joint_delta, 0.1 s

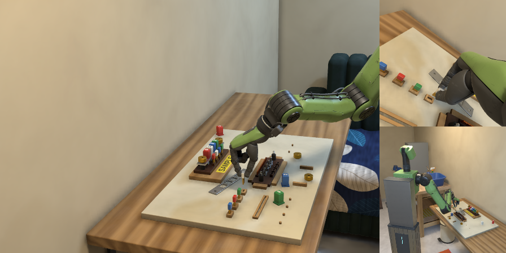R joints 0 31 107 -83 56, 461 -393 904, 2 -2 -100, 65 -76 3, 0, tips 15 37 125, 16 56 126, 6 44 69, -10 40 61. Torso joints 793. Base. Camera 1135 640 1491, -42 -84 -34, -89 46 -5

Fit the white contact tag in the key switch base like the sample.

R503507521478499500t501505498i501494498m500500501r500500501 B500500500
